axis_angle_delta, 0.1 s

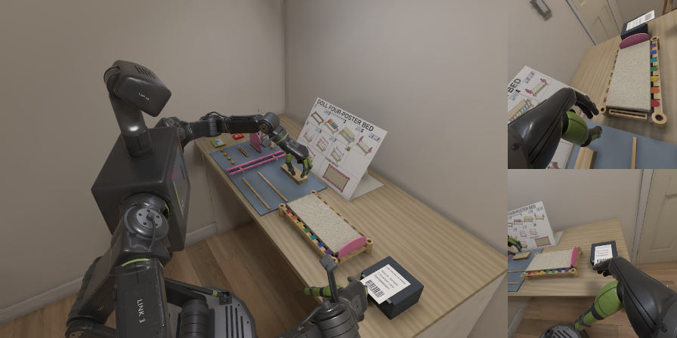R 448 -287 180, -25 71 -66, 97 18 -18, 96, tips 15 -12 123, 21 106 124, 4 106 125, -13 107 122, -28 104 102. L 487 240 130, 5 -5 -100, -88 47 -7, 21, tips 15 -29 124, 24 -64 126, 7 -65 125, -10 -40 66, -22 -39 60. Base. Camera 271 -718 839, 4 82 -57, 99 -10 -7

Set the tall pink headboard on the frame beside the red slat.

right position: 0.0 0.0 0.0
left position: -1.6 5.3 0.2; rotation: 0.00 0.01 1.00 6.5; gripper: 2.1; thumb: 0.0 0.0 0.0; index: 0.0 -0.1 0.0; ring: 0.0 0.0 0.0; little: 0.0 0.0 0.0
base: 0.0 0.0 0.0
